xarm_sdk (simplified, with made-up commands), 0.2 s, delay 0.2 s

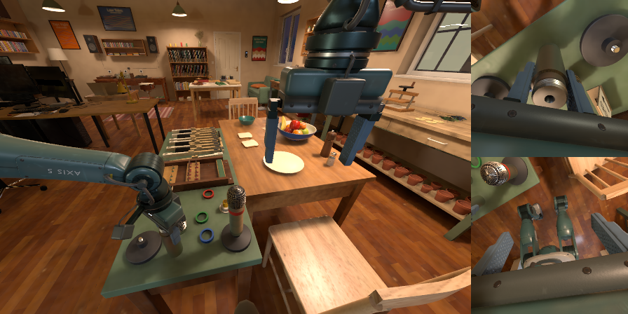R 339 -97 375, 0 0 -100, 0 -100 0, 110. L 356 194 109, 0 0 -100, 49 87 0, 41. Base. Camera 119 5 505, 85 5 -53, 6 -100 0
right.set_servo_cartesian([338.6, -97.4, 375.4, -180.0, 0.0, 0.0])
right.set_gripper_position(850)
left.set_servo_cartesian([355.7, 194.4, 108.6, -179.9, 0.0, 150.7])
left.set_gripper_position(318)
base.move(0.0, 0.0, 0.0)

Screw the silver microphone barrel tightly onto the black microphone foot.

right.set_servo_cartesian([338.5, -97.3, 375.4, -180.0, 0.0, 0.0])
left.set_servo_cartesian([361.0, 227.5, 133.9, -179.8, 0.1, 197.1])
left.set_gripper_position(241)
base.move(-0.2, 0.1, 0.0)
